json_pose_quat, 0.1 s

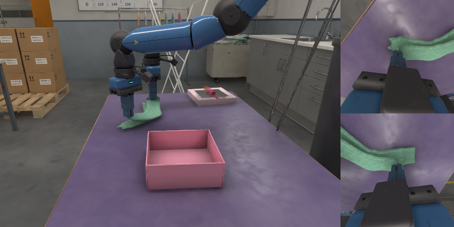R 562 -11 57, -1 0 -100, 44 -90 0, 5. L 593 184 53, -1 0 -100, -52 -85 0, 2. Base. Camera 304 889 340, 19 -91 -36, -98 -20 -1
{"right": {"position": [0.562, -0.011, 0.057], "rotation": [0.001, 0.975, 0.224, -0.003], "gripper": 0.005}, "left": {"position": [0.593, 0.184, 0.053], "rotation": [0.001, 0.962, -0.272, -0.004], "gripper": 0.002}, "base": [0.000, 0.000, 0.000]}

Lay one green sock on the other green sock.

{"right": {"position": [0.577, -0.009, 0.032], "rotation": [0.001, 0.974, 0.225, -0.002], "gripper": 0.006}, "left": {"position": [0.604, 0.185, 0.030], "rotation": [-0.001, 0.963, -0.270, 0.000], "gripper": 0.003}}
